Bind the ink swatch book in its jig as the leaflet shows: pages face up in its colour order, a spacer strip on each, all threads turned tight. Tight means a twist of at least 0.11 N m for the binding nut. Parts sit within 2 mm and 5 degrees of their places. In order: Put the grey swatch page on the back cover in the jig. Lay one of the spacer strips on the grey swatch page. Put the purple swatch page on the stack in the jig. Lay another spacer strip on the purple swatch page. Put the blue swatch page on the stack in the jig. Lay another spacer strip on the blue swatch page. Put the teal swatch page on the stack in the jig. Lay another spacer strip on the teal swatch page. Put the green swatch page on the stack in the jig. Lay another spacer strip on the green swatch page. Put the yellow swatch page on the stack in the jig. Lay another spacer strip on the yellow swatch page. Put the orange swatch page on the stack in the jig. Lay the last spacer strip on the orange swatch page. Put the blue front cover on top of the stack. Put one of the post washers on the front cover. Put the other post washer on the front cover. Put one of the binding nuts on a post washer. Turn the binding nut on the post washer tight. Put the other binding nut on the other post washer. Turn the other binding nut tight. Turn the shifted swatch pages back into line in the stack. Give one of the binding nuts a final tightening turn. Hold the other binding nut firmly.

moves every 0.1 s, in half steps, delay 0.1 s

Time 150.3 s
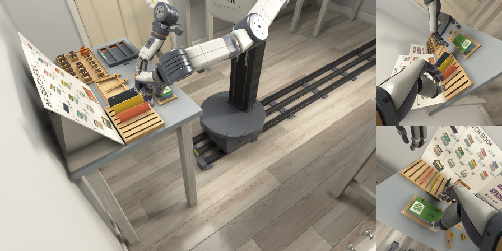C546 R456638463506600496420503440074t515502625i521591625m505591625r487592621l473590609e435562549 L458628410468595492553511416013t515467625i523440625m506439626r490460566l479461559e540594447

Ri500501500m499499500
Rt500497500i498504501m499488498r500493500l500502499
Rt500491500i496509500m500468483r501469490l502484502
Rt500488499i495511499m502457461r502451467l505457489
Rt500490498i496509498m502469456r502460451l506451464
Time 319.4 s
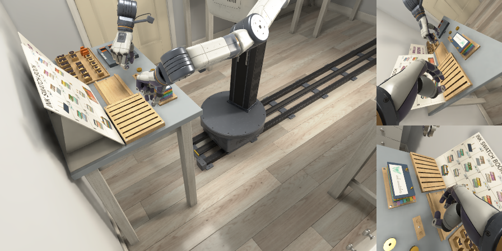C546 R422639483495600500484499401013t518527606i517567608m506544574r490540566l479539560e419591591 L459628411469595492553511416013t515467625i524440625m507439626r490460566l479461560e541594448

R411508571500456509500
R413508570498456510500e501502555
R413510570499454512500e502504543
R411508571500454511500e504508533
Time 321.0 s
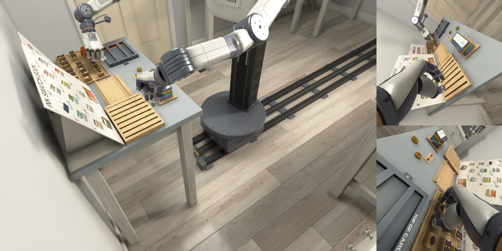C546 R381654515482598489554500416013t517527606i517567608m506544574r490540566l479539560e420599604 L459628411469595492553511416013t515467625i524440625m507439626r490460566l479461560e541594448

R501528502
R501524502
R500518500
R503514501
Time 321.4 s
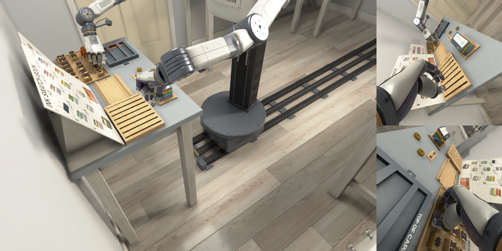C546 R381659515482598489554500416013t517527606i517567608m506544574r490540566l479539560e420601604 L459628411469595492553511416013t515467625i524440625m507439626r490460566l479461560e541594448

R506506504
R510502507
R512502508
R512502508i500499499
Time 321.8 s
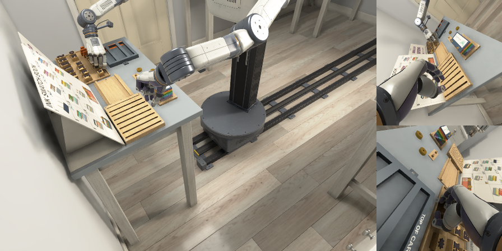C546 R382660516482598489553500415014t517527606i517568608m506544574r490540566l479539560e421601606 L459628411469595492553511416013t515467625i524440625m507439626r490460566l479461560e541594448

R515500509
R515498509
R513494505i500499500
R509488500501500497500
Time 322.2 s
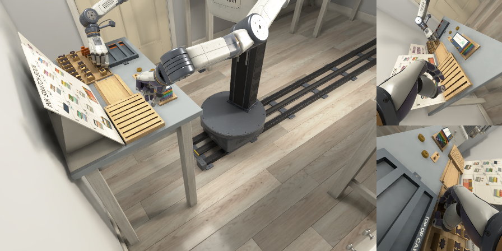C546 R384660518482598489553500415013t518527606i517567607m506544574r490540566l479539560e421601609 L459628411469595492553511416013t515467625i524440625m507439626r490460566l479461560e541594448

R510488493506500489500
R511492486508500479500e494494463
R516498482510498474500e495496450
R514500483510498474500
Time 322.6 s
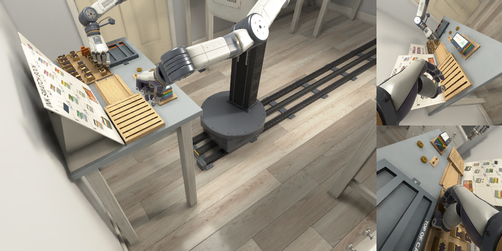C546 R387658516492599493553498416013t518527606i517567608m506543574r490540566l479539560e420600603 L459628411469595492553511416013t515467625i524440625m507439626r490460566l479461560e541594448

R510500489507500481500
hold
hold
hold
